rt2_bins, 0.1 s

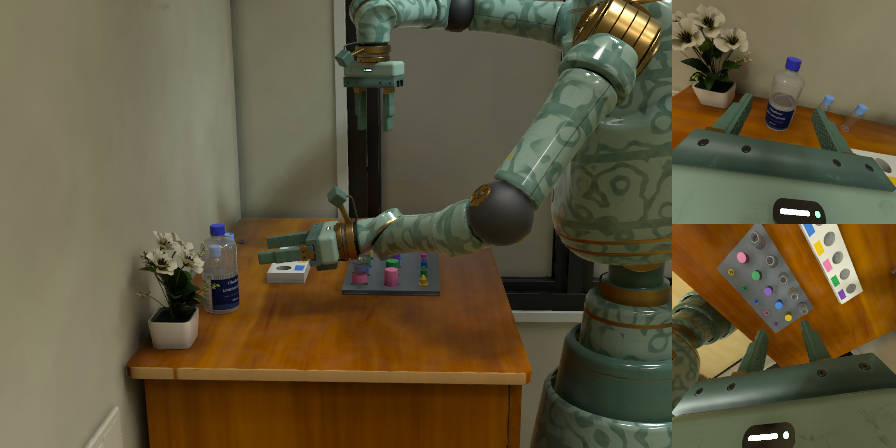R 499 -47 292, -1 0 -100, 97 -26 -1, 46. L 624 241 111, 98 17 -13, 17 -98 0, 83. Base. Camera 143 1578 520, 25 -93 -25, -97 -26 -2

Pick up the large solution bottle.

0 128 128 128 128 128 128 148 128 128 127 128 128 129 63 128 128 128
